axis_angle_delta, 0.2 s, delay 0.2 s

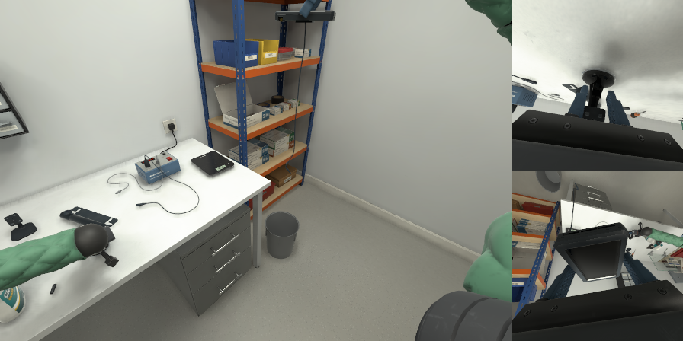R 678 -440 1458, 35 38 -86, -74 68 0, 87. L 825 245 797, 66 24 -71, -34 94 0, 34. Base. Camera 142 -41 1433, 75 -36 -56, -44 -90 0

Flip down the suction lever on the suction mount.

right position: 0.0 0.0 0.0; rotation: 0.65 -0.76 -0.02 0.1; gripper: 7.0
left position: 0.0 0.1 0.0; gripper: 1.3
base: 0.0 0.0 0.0
